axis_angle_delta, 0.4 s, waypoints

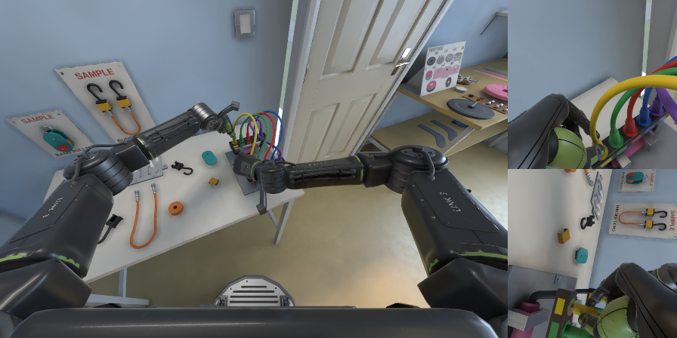R 517 18 910, 74 -19 -64, 24 97 -1, 1, tips 18 35 124, 16 58 126, 7 45 63, -10 43 56, -22 42 51. L 687 89 921, 10 -38 -92, -98 -19 -3, 0, tips 16 -36 124, 17 -57 125, 6 -44 69, -10 -40 62, -21 -40 56. Base. Head 0 50. Camera 100 0 1393, 64 0 -77, 0 -100 0

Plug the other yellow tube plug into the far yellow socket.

right position: 0.0 -0.1 -0.2; rotation: -0.50 0.81 -0.30 0.2; gripper: 0.0; thumb: 0.4 3.2 -1.5; index: 0.7 -3.2 -1.7; middle: 0.0 -0.1 0.1; ring: 0.0 0.0 0.0; little: 0.0 0.0 0.0
left position: 0.0 0.1 -0.9; gripper: 0.0; thumb: 0.4 -3.4 -1.7; index: 0.6 3.3 -1.9; middle: 0.0 0.0 -0.4; ring: 0.0 0.0 -0.4; little: 0.0 0.0 -0.3
base: 0.0 0.0 0.0
